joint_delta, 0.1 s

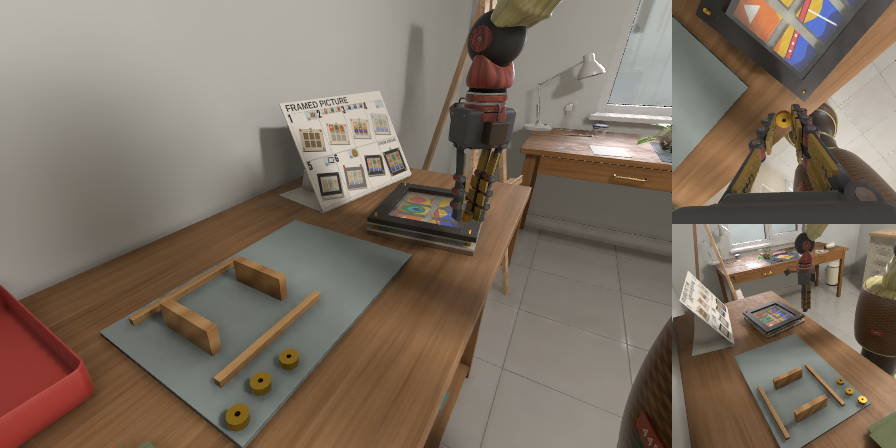R joints 38 -1 47 95 2 39 -159, 411 -292 957, 1 2 -100, -87 -49 -1, 23. Torso joints 249. Base. Camera 490 336 1218, 24 -86 -44, -97 -26 -1

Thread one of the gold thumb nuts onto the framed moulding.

R539521508490484482501495 B500500500
